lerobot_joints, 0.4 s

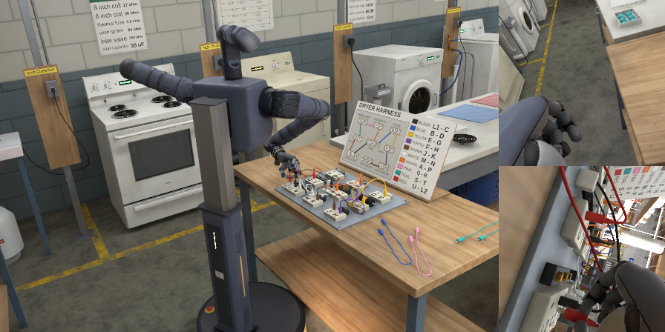R joints 73 -1 -128 91 108 -113 141, 231 -123 54, -80 -39 -45, 44 -90 1, 0, tips 18 35 106, 19 56 108, 7 45 62, -10 43 56, -22 42 51. L joints 46 126 -67 122 144 -36 -31, 320 432 271, -6 -34 -94, -99 17 0, 14, tips 17 -27 106, 17 -67 108, 6 -44 74, -10 -40 66, -22 -39 60. Torso joints 815. Base. Camera -1265 -1106 865, 72 58 -38, 60 -80 -8
{"right_j1.pos": 72.9, "right_j2.pos": -1.4, "right_j3.pos": -127.7, "right_j4.pos": 90.6, "right_j5.pos": 107.8, "right_j6.pos": -113.2, "right_j7.pos": 141.2, "right_grip.pos": 0, "right_thumb_x.pos": 17.9, "right_thumb_y.pos": 34.9, "right_thumb_z.pos": 105.8, "right_index_x.pos": 18.6, "right_index_y.pos": 55.8, "right_index_z.pos": 107.5, "right_middle_x.pos": 6.8, "right_middle_y.pos": 44.8, "right_middle_z.pos": 62.4, "right_ring_x.pos": -10.1, "right_ring_y.pos": 43.1, "right_ring_z.pos": 55.5, "right_little_x.pos": -22.0, "right_little_y.pos": 42.1, "right_little_z.pos": 50.6, "left_j1.pos": 46.0, "left_j2.pos": 125.6, "left_j3.pos": -67.3, "left_j4.pos": 122.4, "left_j5.pos": 143.6, "left_j6.pos": -36.2, "left_j7.pos": -31.0, "left_grip.pos": 14, "left_thumb_x.pos": 16.9, "left_thumb_y.pos": -26.7, "left_thumb_z.pos": 106.4, "left_index_x.pos": 17.1, "left_index_y.pos": -67.4, "left_index_z.pos": 108.1, "left_middle_x.pos": 6.4, "left_middle_y.pos": -43.7, "left_middle_z.pos": 74.1, "left_ring_x.pos": -9.6, "left_ring_y.pos": -39.9, "left_ring_z.pos": 65.6, "left_little_x.pos": -21.7, "left_little_y.pos": -39.2, "left_little_z.pos": 59.6, "t1.pos": 815.4, "forward.pos": 0.0, "left.pos": 0.0, "turn_left.pos": 0.0}

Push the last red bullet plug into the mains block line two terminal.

{"right_j1.pos": 72.4, "right_j2.pos": -1.9, "right_j3.pos": -128.3, "right_j4.pos": 89.9, "right_j5.pos": 107.2, "right_j6.pos": -113.3, "right_j7.pos": 141.2, "right_grip.pos": 1, "right_thumb_x.pos": 18.8, "right_thumb_y.pos": 44.1, "right_thumb_z.pos": 101.0, "right_index_x.pos": 20.6, "right_index_y.pos": 45.9, "right_index_z.pos": 101.6, "right_middle_x.pos": 6.8, "right_middle_y.pos": 44.8, "right_middle_z.pos": 62.5, "right_ring_x.pos": -10.7, "right_ring_y.pos": 43.7, "right_ring_z.pos": 55.3, "right_little_x.pos": -22.2, "right_little_y.pos": 42.0, "right_little_z.pos": 51.0, "left_j1.pos": 46.0, "left_j2.pos": 125.6, "left_j3.pos": -67.4, "left_j4.pos": 122.4, "left_j5.pos": 143.6, "left_j6.pos": -36.2, "left_j7.pos": -31.0, "left_grip.pos": 15, "left_thumb_x.pos": 16.5, "left_thumb_y.pos": -27.2, "left_thumb_z.pos": 106.6, "left_index_x.pos": 16.8, "left_index_y.pos": -67.4, "left_index_z.pos": 108.1, "left_middle_x.pos": 6.4, "left_middle_y.pos": -43.7, "left_middle_z.pos": 74.3, "left_ring_x.pos": -9.7, "left_ring_y.pos": -40.0, "left_ring_z.pos": 65.2, "left_little_x.pos": -20.7, "left_little_y.pos": -39.5, "left_little_z.pos": 59.9, "t1.pos": 815.4, "forward.pos": 0.1, "left.pos": 0.0, "turn_left.pos": 0.0}
